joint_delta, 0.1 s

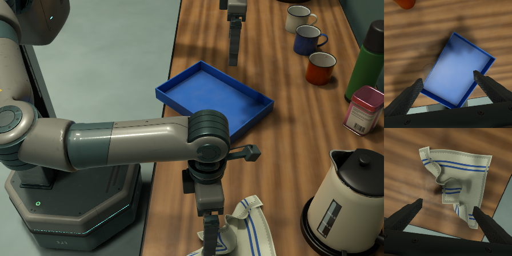R joints 75 65 -67 71 -99 96 -6, 619 -620 893, 0 0 -100, 18 -98 0, 128. L joints 95 -4 -84 61 92 -98 66, 666 -113 995, 0 0 -100, 0 -100 0, 128. Torso joints 652. Camera 633 -1077 1624, -6 71 -70, 100 8 0

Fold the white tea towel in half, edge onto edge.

R492501499506501492505460
